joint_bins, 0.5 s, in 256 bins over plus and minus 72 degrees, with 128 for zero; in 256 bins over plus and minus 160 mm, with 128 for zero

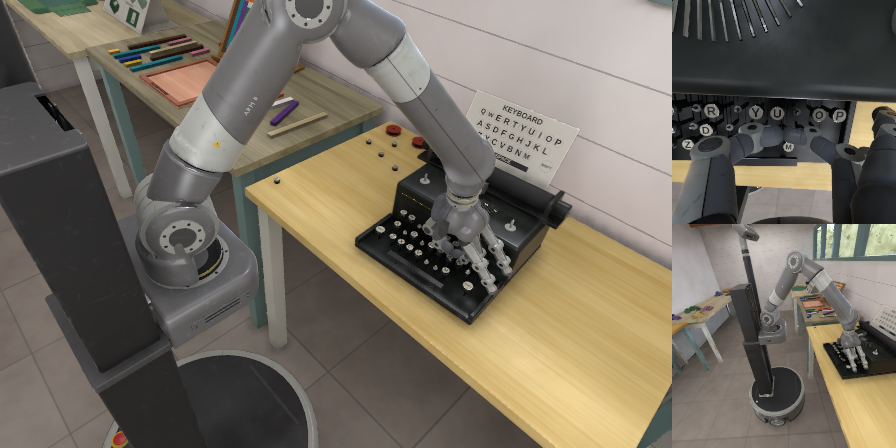R joints 18 29 -13 110 9 40 31, 553 -256 74, 17 -2 -98, 7 -100 3, 0, tips 0 -13 157, 30 116 164, 0 8 159, -30 116 164. Torso joints 683. Base. Camera -136 -576 784, 52 53 -67, 74 -67 5

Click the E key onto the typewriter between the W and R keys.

107 117 118 137 121 131 159 59 128 114 130 128 135 123 128 145 129 128 135 122 128 128 128 128
